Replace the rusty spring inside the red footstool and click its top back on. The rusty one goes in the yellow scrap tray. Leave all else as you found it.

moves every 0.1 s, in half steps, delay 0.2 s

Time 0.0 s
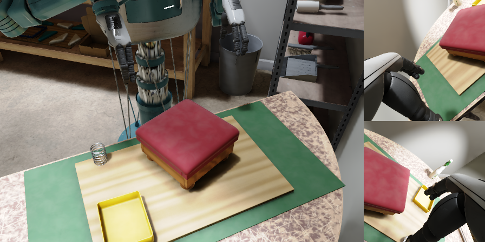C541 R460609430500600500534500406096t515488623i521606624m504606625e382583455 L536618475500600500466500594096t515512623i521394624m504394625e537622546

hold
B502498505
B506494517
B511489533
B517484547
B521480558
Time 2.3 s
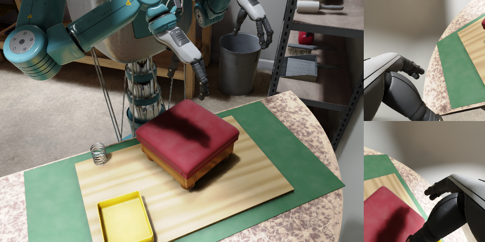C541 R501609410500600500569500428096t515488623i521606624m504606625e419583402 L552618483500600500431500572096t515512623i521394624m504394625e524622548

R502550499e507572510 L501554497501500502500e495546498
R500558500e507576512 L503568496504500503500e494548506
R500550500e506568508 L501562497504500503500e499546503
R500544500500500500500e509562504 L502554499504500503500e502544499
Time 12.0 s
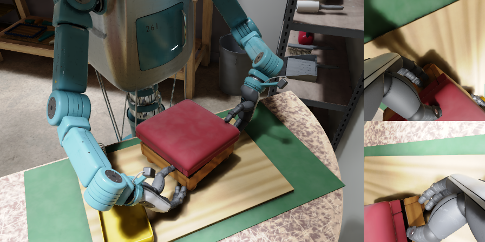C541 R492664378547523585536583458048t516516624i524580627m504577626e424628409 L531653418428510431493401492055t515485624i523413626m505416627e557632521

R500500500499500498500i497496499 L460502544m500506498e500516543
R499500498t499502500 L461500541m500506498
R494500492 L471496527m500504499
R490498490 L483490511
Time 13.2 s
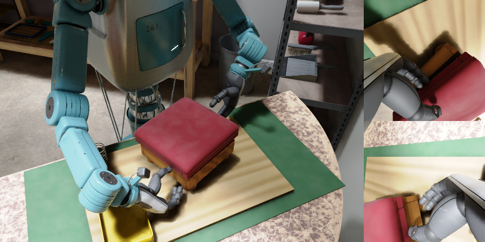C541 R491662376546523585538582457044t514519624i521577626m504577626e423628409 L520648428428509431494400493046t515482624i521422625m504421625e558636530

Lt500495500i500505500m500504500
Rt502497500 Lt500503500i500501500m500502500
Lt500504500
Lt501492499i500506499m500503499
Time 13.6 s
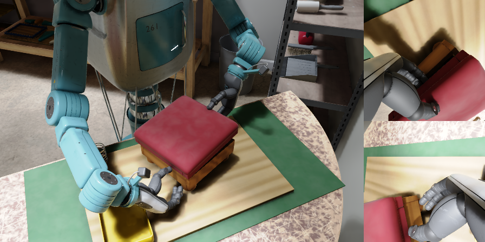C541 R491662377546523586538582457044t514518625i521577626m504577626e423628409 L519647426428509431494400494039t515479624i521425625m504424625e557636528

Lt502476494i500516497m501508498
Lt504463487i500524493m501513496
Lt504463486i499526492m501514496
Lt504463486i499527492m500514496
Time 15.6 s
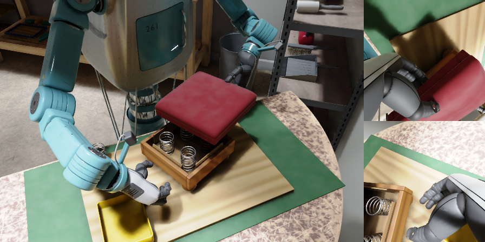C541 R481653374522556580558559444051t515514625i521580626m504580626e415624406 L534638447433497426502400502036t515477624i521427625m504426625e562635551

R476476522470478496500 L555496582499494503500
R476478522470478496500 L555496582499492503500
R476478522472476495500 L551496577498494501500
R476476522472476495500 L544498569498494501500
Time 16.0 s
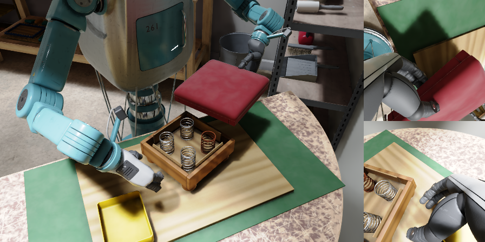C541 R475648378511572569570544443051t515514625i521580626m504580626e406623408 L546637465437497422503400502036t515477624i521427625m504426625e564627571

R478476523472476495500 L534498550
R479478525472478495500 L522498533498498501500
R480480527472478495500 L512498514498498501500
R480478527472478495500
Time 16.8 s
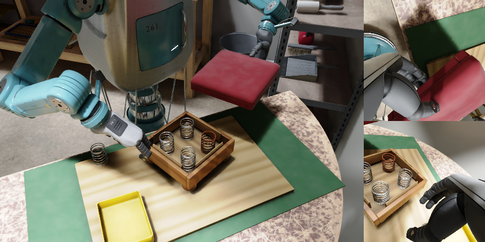C541 R466639387499595533589515458051t515514625i521580626m504580626e390621415 L556637479441497419502400502036t515477624i521427625m504426625e563616588

R489480535472476495500
R491480534473478496500 L500498500
R494482531476480497500
R494486523480484497500
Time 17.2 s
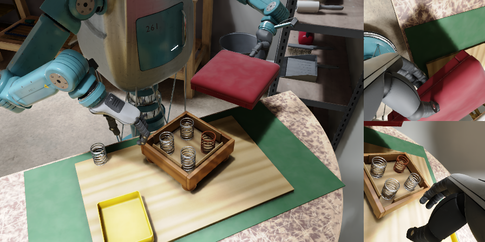C541 R464635394499599512596505472051t515514625i521580626m504580626e385621419 L556637479441496419503400503036t515477624i521427625m504426625e563617589

R498492513
R500498504497498499500
hold
hold
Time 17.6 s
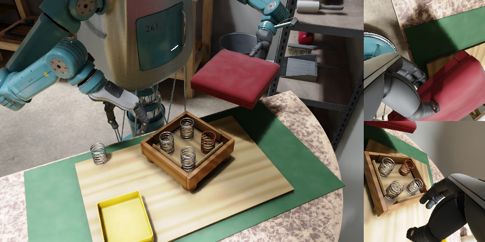C541 R463633397500600500598500480051t515514625i521580626m504580626e382621422 L556637479441496419503400503036t515477624i521427625m504426625e563616589

R516502505500498500500
R537506510e524502478
R565510515500496500500e544504463
R586512520502494499500e565508456
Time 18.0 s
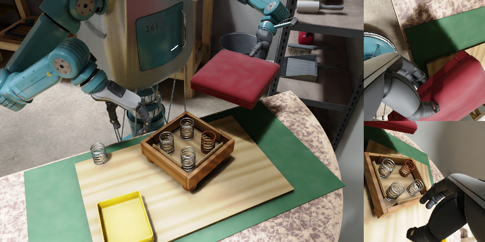C541 R465633398500600499598500481051t515514625i521580626m504580626e383621421 L556637479441496419503400503036t515477624i521427625m504426625e563616589

R599512524502494499500e586516458
R606514525499494498500e603526467 Lt505462485i499525492m500512497
R609516525499492498500e609530478
R607516526500492500500e610528489
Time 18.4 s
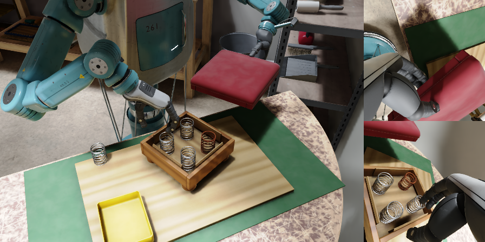C541 R484636402499600500599501485051t515514625i521580626m504580626e396623413 L556637479441496419502400503036t515477624i521427625m504426625e563616589

R606516527500492500500
R600520526499494498500
R578536519501496497500
R551552511501496497500
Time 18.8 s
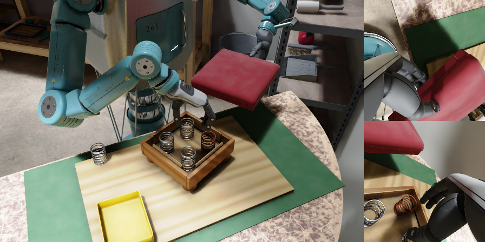C541 R507639407499600500600501490051t515514625i521580626m504580626e420628409 L556637479441496419503400503036t516477624i520427625m504427625e563616589

R523556506
R508548502t500503500i500497500m500497500
R500538500t500506500i500494500m500494500 Lt503462484
R498532501
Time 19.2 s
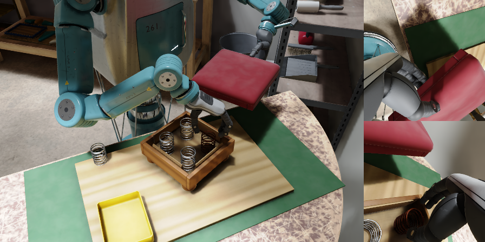C541 R516650410500600500600500493051t515514625i521580626m504580626e428632412 L556637479441496419503400503036t516477624i520427625m504427625e563616589

R498518501t500505500i500493500m500494500
R500506500t500504500i500493500m500494500
Rt500504500i500493500m500494500
Rt500503499i500497499m500499499
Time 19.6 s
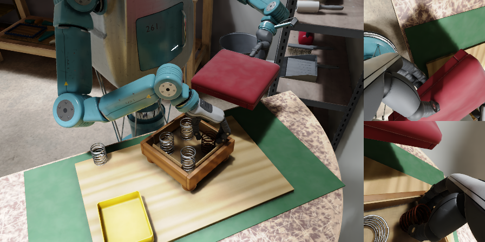C541 R516655410500600500600500493038t515520625i521572626m504573626e426634415 L556637479441496419503400503035t516477624i520427625m504426625e563616589

Rt501510498i499494498m500499499
Rt501516496i499491497m500497498
Rt501517496i499490497m500495498
Ri500489498m500494499
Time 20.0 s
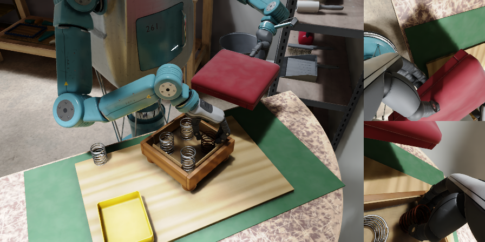C541 R516655410500600500600500493036t515520624i521570626m504571625e426634415 L556637479441496419503400503035t516477624i520427625m504426625e563616589

hold
hold
R500486500m501494498
R500470500
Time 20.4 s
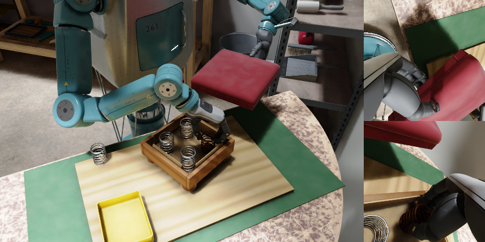C541 R516655410500600500600500493034t515521624i522570626m504571626e426634415 L556637479441496419503400503035t516477624i520427625m504426625e563616589

R500450500
R496436497 Lt502462485
R483428482
R467432463
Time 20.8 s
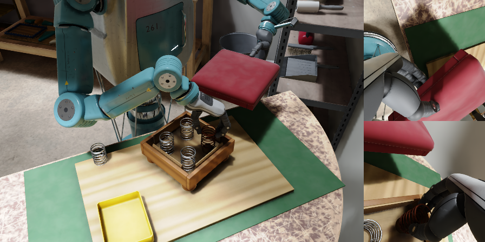C541 R516647410500600500600500493034t515521624i522570626m504571625e428632413 L556637479441496419503400503035t516477624i520427625m504426625e563616589

R448456446
R434484433
R428500425e433486493
R428504425
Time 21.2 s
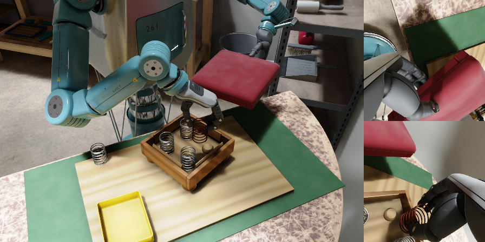C541 R508636401500600500600500493034t515521624i522570626m504571625e425626407 L556637479441496419503400503035t514477624i520427625m504426625e563616589

R430504424
R430502424
R428502425
R429504427
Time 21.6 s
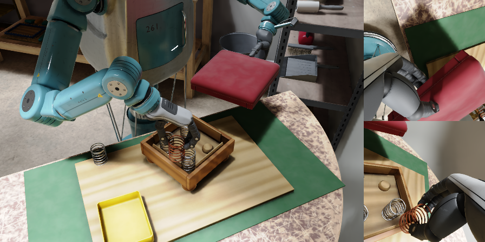C541 R492636385500600500600500493034t515521624i522570626m504571625e411622406 L556637479441496419503400503035t514477624i520427625m504426625e563617589

R431504426
R431504426
R431512426
R434524431
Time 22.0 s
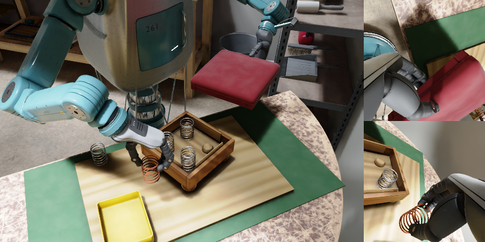C541 R477637369500600500600500493034t515521624i522570626m504571625e400617406 L556637479441496419503400503035t514477624i520427625m504426625e563617589

R448546446
R465562464
R482556483
R493540495
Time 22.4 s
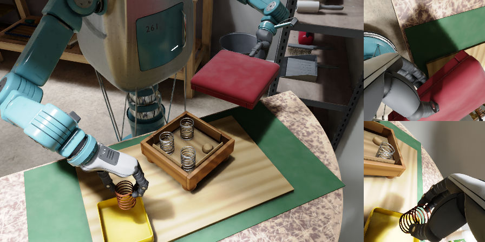C541 R464645356500600500600500493034t515521624i522570626m504571625e396615406 L556637479441496419503400503035t514477624i520427625m504426625e563617589

R499520498
hold
hold
hold
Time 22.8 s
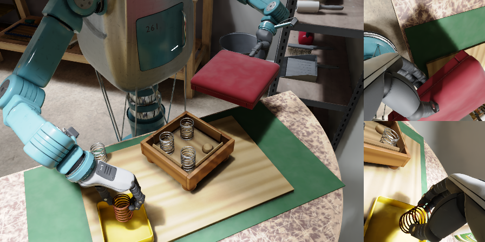C541 R463652354500600500600500493034t515521624i522570626m504571625e396617408 L556637479441496419503400503035t514477624i520427625m504426625e563617589

hold
R495508503
R491520505
R493534504
R498542501
R501538502
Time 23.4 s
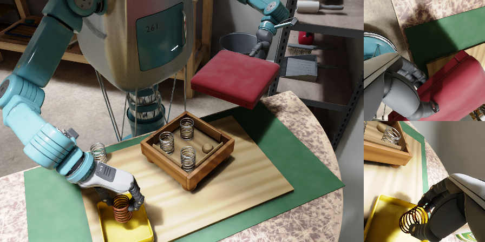C541 R462654355500600500600500493034t515521624i522570626m504571625e395618409 L556637479441496419503400503035t514477624i520427625m504426625e563617589

R500526500t501512498i499491498m500496499
R500520500t500504500i500497500m500499500
R500516500t500499500i500501500m500501500
R500510500t500499500i500501500m500501500
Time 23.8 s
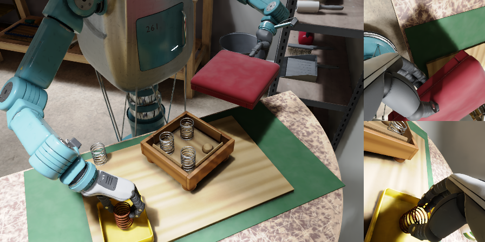C541 R462661355500600500600500493034t515521624i522570626m504571625e396620410 L556637479441496419503400503035t514477624i520427625m504426625e563617589

Rt500499500i500502500m500502500
Rt500498500i500502500m500503500
Rt500495500i500507500m500506500
Rt500494500i499508500m500506500
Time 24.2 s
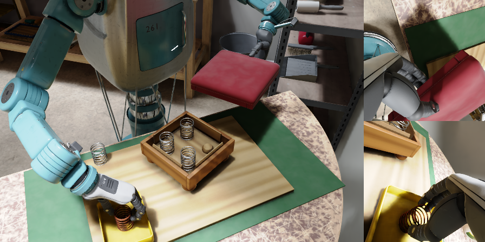C541 R462664355500600500600500493038t515519624i522572626m504573626e396621411 L556637479441496419503400503035t514477624i520427625m504426625e563617589

Rt500497500i499506499
Rt500502500i499500499m500499499
R500490500t500497500i500503499m500504499
R500476500i500504500m500504500
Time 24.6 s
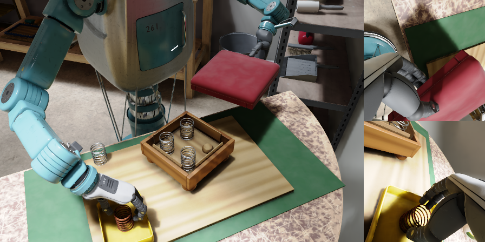C541 R462664355500600500600500493050t515514624i521579626m504579626e396621411 L556637479441496419503400503035t514477624i520427625m504426625e563617589

R495454507
R490436519e478484501 Lt504462484
R478446544e460490519
R467474570
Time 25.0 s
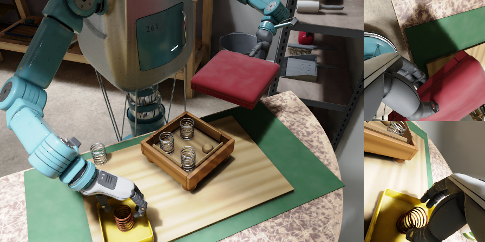C541 R462658355500600500600500492056t515512624i521582625m504582625e395619410 L556637479441496419503400503035t514477624i520427625m504426625e563617589

R458498586
R455506590
R456506592
R456506592
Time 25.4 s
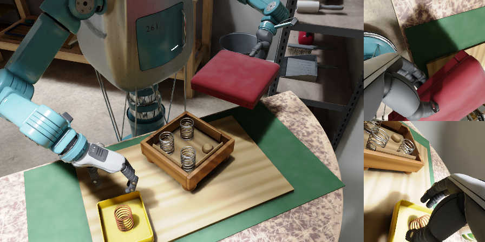C541 R455651369500600499600500492057t515511624i521583625m504583626e384619418 L556637479441496419503400503035t514477624i520427625m504426625e563616589

R454508591
R454508591e470522596
R456508587
R459506581
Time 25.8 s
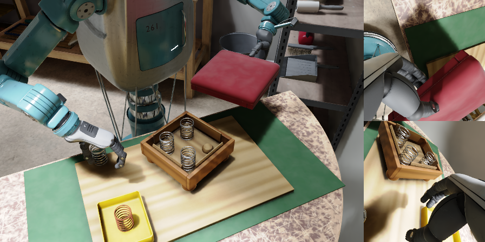C541 R446653388500600499600500492057t515511624i521583625m504583626e373622436 L556637479441496419503400503035t514477624i520427625m504426625e563616589

R469506564
R479504545
R488502525
hold
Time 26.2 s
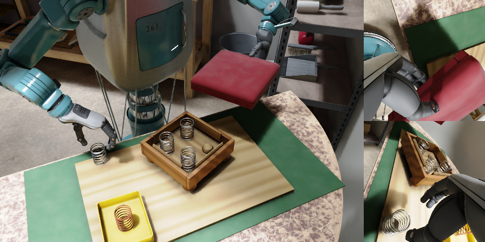C541 R438654405500600499600500492057t515511624i521583625m504583626e369624456 L556637479441496419503400503035t514477624i520427625m504426625e563616589

hold
R500504500t500502500i500499500m500499500
R500514500t500503500
R500524500t500508500i500495500m500497500
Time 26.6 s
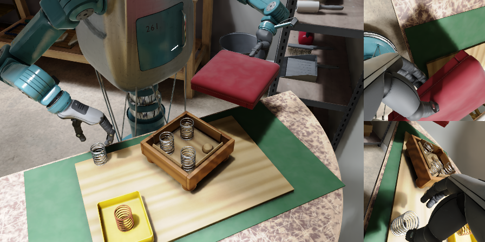C541 R436654409500600500600500492057t515511624i521583625m504583626e368624460 L556637479441496419503400503035t514477624i520427625m504426625e563616589

R501532502t500502500i500498500m500499500
R501536502t500507499i500495499m500497499
R498534501t500503500i500496500m500495500
R498526501t500504500i500495500m500495500
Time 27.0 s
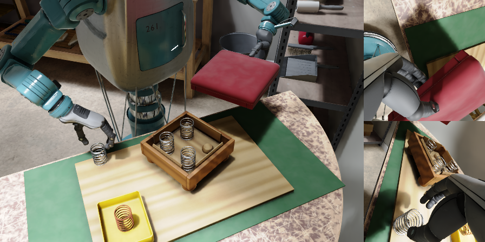C541 R436659409500600500600500493049t515516624i521580625m504581626e369625461 L556637479441496419503400503035t514477624i520427625m504426625e563616589

R500514500t500503500i500496500m500495500
R500504500t500503500i500496500m500495500
Rt500503500i500496500m500495500
Rt500499500i500496500m500498500
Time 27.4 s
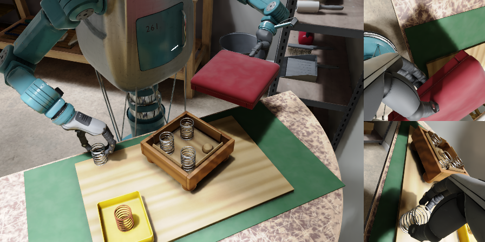C541 R436664409500600500600500493040t515520624i521574625m504575625e369626463 L556637479441496419503400503035t514477624i520427625m504426625e563616589

Ri500496500m500501500
Rt500504500i500499500m500498500
Rt501511498i500497499m500496499
Rt501513498i500496499m500495499
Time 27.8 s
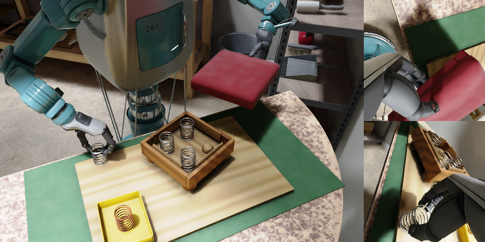C541 R436664409500600500600500493037t515520624i521571625m504573625e369626463 L556637479441496419503400503035t514477624i520427625m504426625e563616589

Ri500495499
Ri500493499m500495499
R500498500t500511498
R502484499
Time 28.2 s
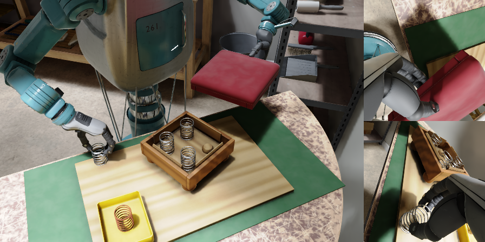C541 R436664409500600500600500493034t516522624i521571625m504572626e369626463 L556637479441496419503400503035t514477624i520427625m504426625e563616589

R503464496m501494498
R503440489t500512497
R507420483i499493498
R519408481t501514497i499492498 Lt505462484m501511497
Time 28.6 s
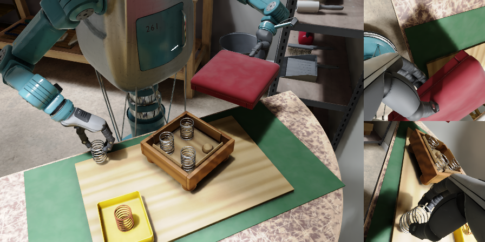C541 R436659408500600500600500492034t515522624i522570625m504572626e369625462 L556637479441496419503400503035t514477624i520427625m504426625e563616589

R534408484t501516497i499491498m500494498
R560426488
R582448497
R597474502
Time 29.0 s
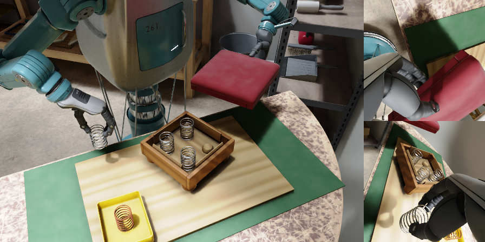C541 R442640404500600500600500493033t515522624i521570625m504572625e368621448 L556637479441496419503400503035t515477624i520427625m504426625e563616589

R602490509e536464401
R599500510
R592502510
R585504506e560484429
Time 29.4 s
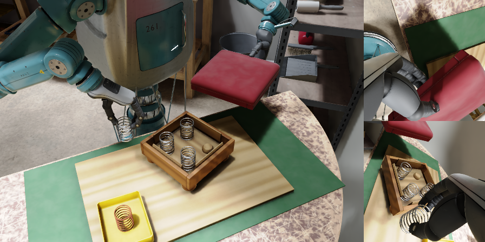C541 R462635405499600500600501493033t515523624i521570625m504572625e373613425 L556637479441496419503400503035t515477624i520427625m504426625e563616589

R582504506e581532452
R586502508e598558468
R594502511e611560474
R601502511
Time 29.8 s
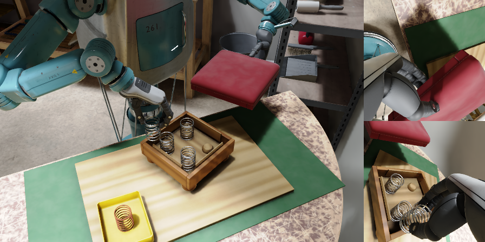C541 R480636406499600500600501492033t515523624i521570625m504572625e386610410 L556637479441496419503400503035t515477624i520427625m504426625e563617589

R606502511
R604502512
R594510511
R582518508
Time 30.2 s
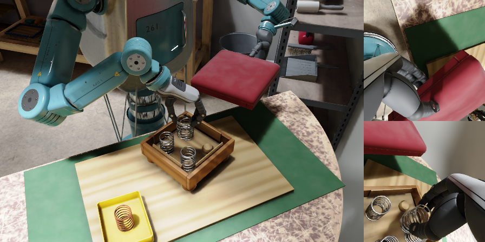C541 R502637408499600500600501493033t515523624i521570625m504572625e411621405 L556637479441496419503400503035t515477624i520427625m504426625e563617589

R550528505
R520530503
R503520501
hold
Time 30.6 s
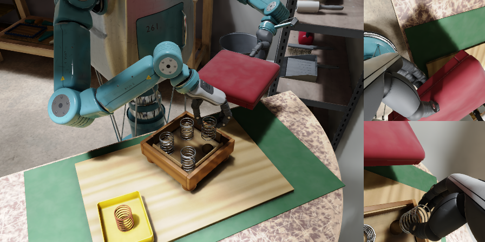C541 R516641410499600500600501493033t515523624i521570625m504572625e428624405 L556637479441496419503400503035t515477624i520427625m504426625e563616589

hold
hold
R500512500
R500526500
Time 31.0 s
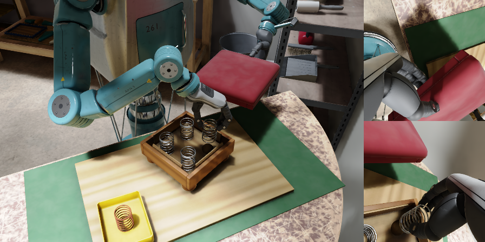C541 R516643410500600500600500493033t515523624i521570625m504572625e428626406 L556637479441496419503400503035t515477624i520427625m504426625e563616589

R498538501
R497542499
R500536500
R500526500t501512498i500493499m500495499
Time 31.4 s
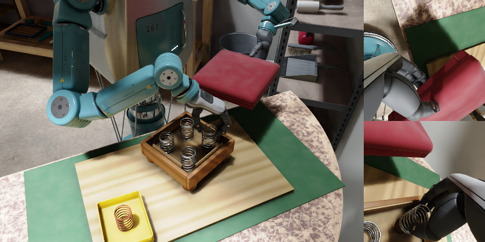C541 R516649410500600500600500493033t515523624i521570625m504572625e426627408 L556637479441496419503400503035t515477624i520427625m504426625e563617589

R500520500t500504500i500498500m500498500
R500516500t500499500i500501500m500501500
R500510500t500499500i500501500m500501500
Rt500499500i500502500m500502500
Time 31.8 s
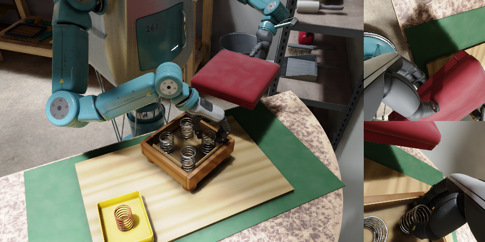C541 R516654410500600500600500493035t515522625i521571625m504572626e424629410 L556637479441496419503400503035t515477624i520427625m504426625e563617589

Rt500498500i500503500m500503500
Rt500494500i500506500m500506500
Rt500494500i500506500m500508500
Rm500508500
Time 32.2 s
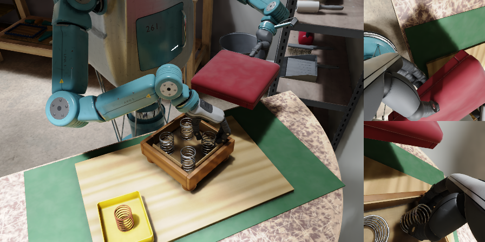C541 R516655410500600500600500493040t515519625i521573625m504574626e424629410 L556637479441496419503400503035t515477624i520427625m504426625e563617589

Rm500506500
R500490500i500501500m500504499
R500472500m500502499
R497448499500502500500 L496500493499502503500
